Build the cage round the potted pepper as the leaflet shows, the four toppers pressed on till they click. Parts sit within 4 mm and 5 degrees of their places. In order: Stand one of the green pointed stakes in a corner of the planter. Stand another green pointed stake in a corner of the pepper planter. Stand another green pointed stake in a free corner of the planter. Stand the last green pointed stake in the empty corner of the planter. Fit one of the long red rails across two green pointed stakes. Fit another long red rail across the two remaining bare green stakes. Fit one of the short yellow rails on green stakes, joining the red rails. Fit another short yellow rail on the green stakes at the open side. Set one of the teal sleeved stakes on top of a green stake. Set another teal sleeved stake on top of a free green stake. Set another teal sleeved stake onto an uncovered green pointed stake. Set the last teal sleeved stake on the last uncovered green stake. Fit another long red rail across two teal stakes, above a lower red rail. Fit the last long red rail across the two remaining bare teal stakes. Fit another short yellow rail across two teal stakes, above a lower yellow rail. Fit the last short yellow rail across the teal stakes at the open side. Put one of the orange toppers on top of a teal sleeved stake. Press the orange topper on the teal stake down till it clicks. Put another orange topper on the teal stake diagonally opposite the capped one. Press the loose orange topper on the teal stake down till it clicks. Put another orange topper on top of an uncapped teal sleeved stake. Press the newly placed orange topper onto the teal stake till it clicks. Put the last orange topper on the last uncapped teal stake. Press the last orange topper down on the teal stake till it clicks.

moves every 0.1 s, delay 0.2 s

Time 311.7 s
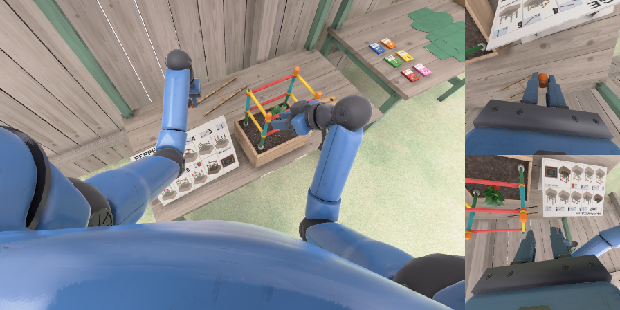C563 R540631343451575545432500427032e563645262 L463667390500599512400500498020e458633307

hold
hold
L511494502
L523485503500501500500
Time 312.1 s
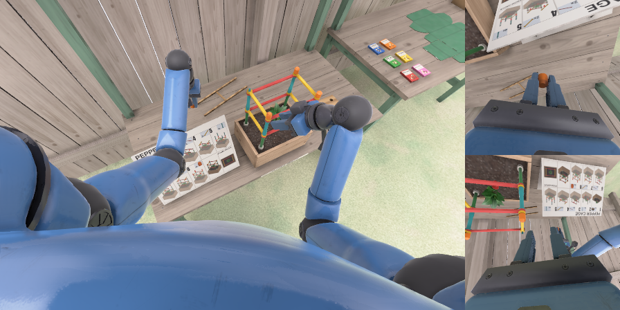C563 R540631343451575545432500427032e563645262 L464667391500599512400500498020e458633308

L534478505
L542475507500502500500
L546474508
L547473507500502500500
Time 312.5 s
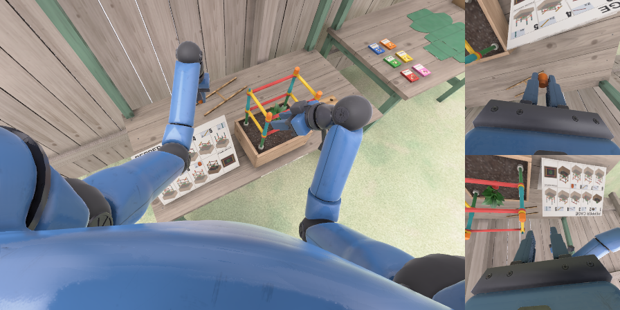C563 R541631343451575545432500427032e563645262 L475660392500599512400500499020e462631311

L547473507500502500500
L547473507500502500500
L546473508500502499500
L546474507500502499500
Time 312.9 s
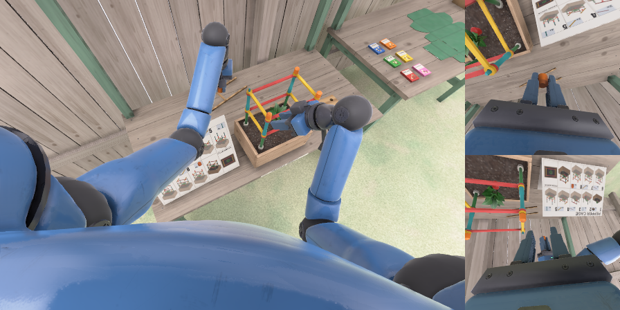C563 R540631343451575545432500427032e563645262 L496648395500599512400500502020e472623317

L543481507500502500500
L538490506500502500500
L528507504
L517521503
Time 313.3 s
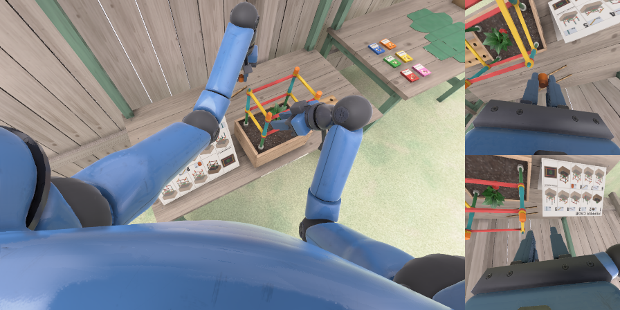C563 R540631343451575545432500427032e563645262 L516639399500599512400500505020e484611324

L508525502
L502522500
L499513499
hold
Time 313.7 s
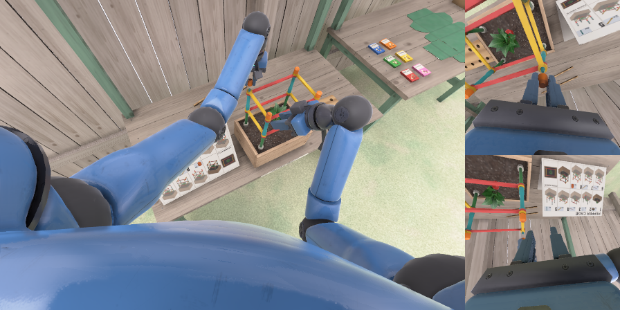C563 R540631343451575545432500427032e563645262 L523647400501599512400500506020e488609324

L500499500
hold
L500500500
L500502500
L500504500
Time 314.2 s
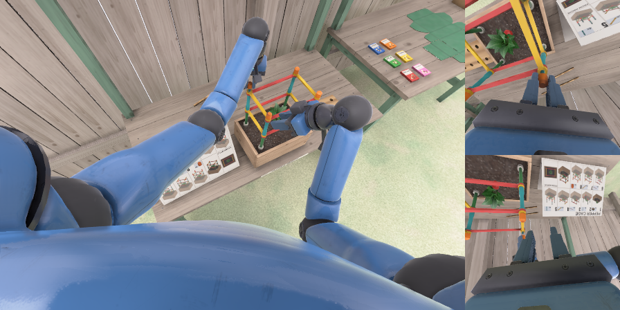C563 R540631343451575545432500427032e563645262 L523649400501599512400500506020e487610323

L500509499
L500512499
L500508500
L500502500
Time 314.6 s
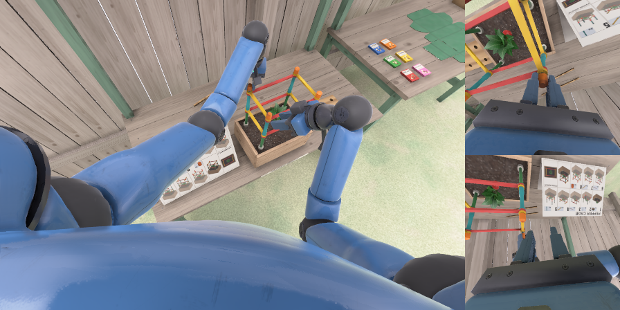C563 R540631343451575545432500427032e563645262 L523652399501599512400500506020e487610323

hold
hold
hold
L500500500500500500514
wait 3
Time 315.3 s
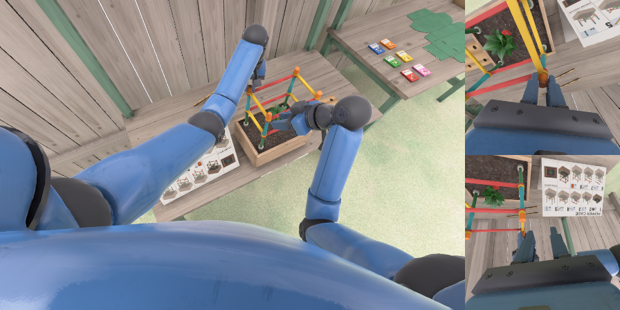C563 R540631343451575545432500427032e563645262 L523654400501599512400500506020e487611322

L500498500
L500491501
L500484503
L500485506
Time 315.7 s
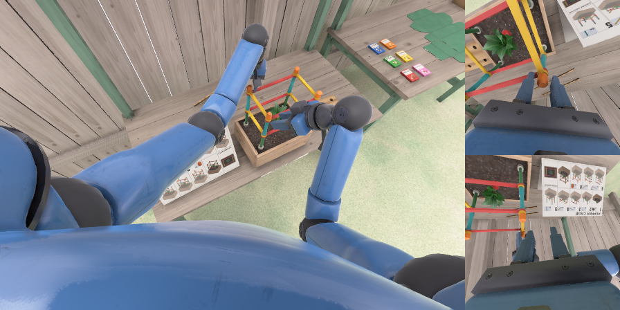C563 R540631343451575545432500427032e563645262 L523653400501599512400500506034e487611322

L500490507
L500495504
hold
L500500500
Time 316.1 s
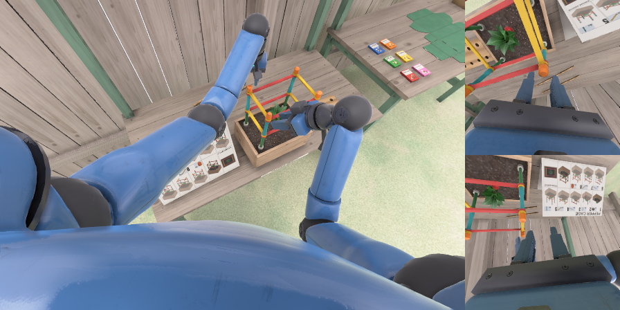C563 R540631343451575545432500427032e563645262 L523648402501599512400500506034e488607325

L500499500500500500466
hold
hold
hold
hold
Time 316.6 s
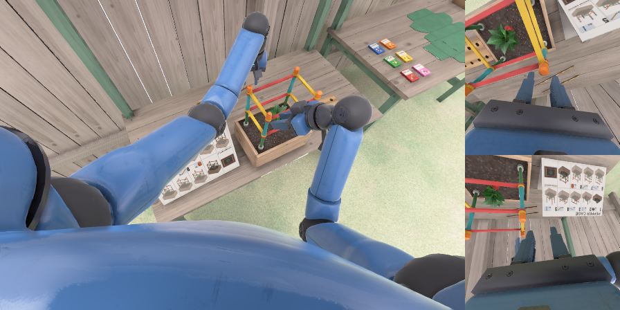C563 R540631343451575545432500427032e563645262 L523647402501599512400500506034e488606325

hold
hold
hold
L500502500
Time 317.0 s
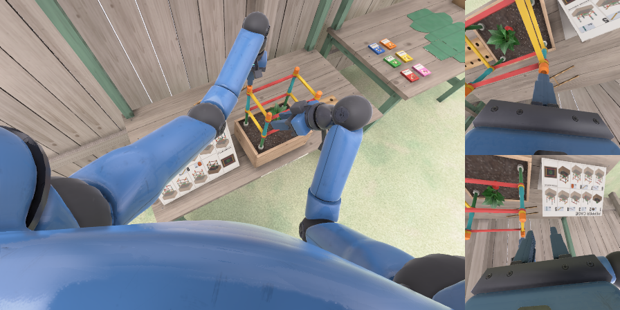C563 R540631343451575545432500427032e563645262 L523647402501599512400500506000e488606325

L500505500
L500508500
L500509500
L500513499
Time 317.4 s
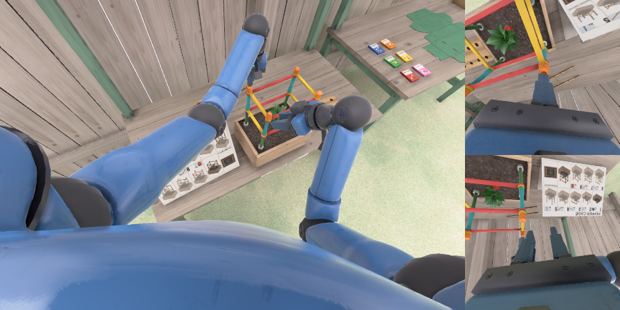C563 R540631343451575545432500427032e563645262 L523649403501599512400500506000e488607325

L500516499
L499518500
hold
hold
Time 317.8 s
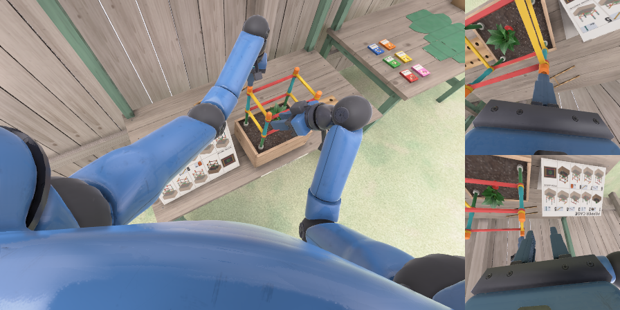C563 R540631344451574546432500427032e563645264 L523649404501599513400501506000e488606327

L499508500499500501514
L499496500499500501539
L500479501
L500463501500500500540
L500458499500500500540
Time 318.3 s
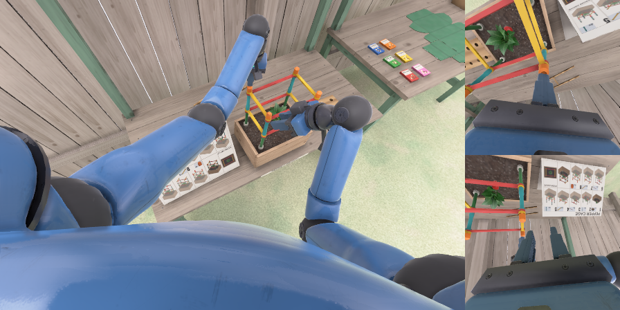C563 R540631343451575545432500427032e563645263 L523648403500599512400500506000e488606326

L500461498500500500540
L500471498500500500532
L500482500
L500491501
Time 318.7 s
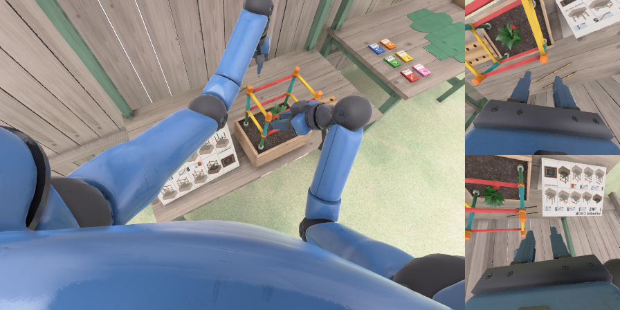C563 R540631343451575545432500427032e563645263 L523632403501599512400500506052e490601328

hold
L500500500
hold
hold
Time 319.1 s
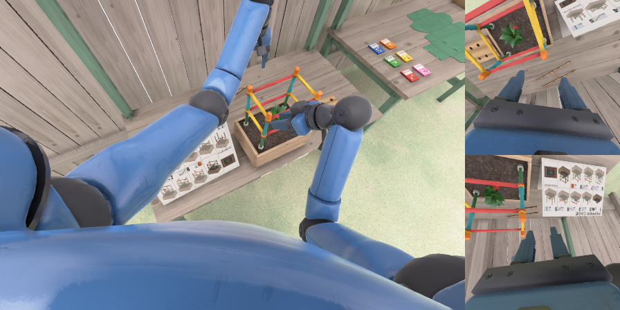C563 R540631343451575545432500427032e563645262 L523627402500599511400500506070e490599329

hold
hold
hold
hold
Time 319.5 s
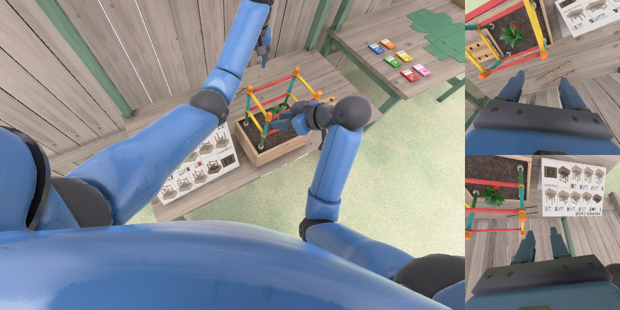C563 R540631343451575545432500427032e563645262 L523627403500599511400500506070e490599329

hold
hold
hold
hold
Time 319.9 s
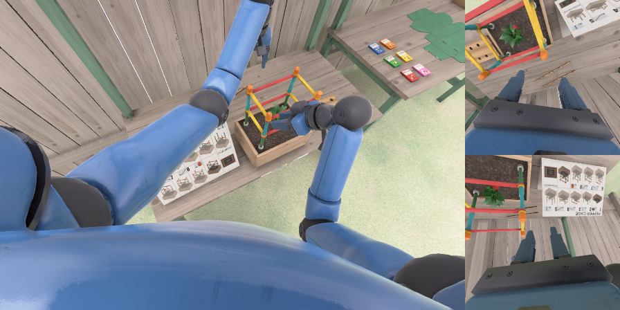C563 R540631343451575545432500427032e563645262 L523627403500599511400500506070e490599329

hold
hold
hold
hold
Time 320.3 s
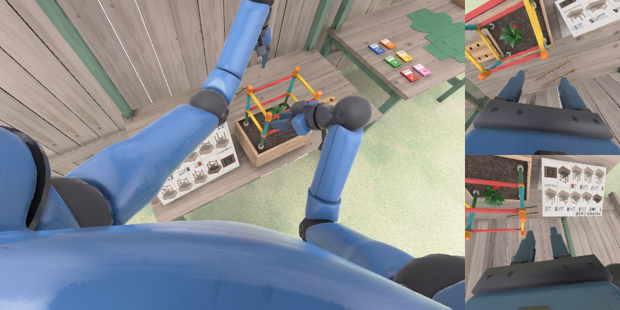C563 R540631343451575545432500427032e563645262 L523627403500599511400500506070e490599329

done
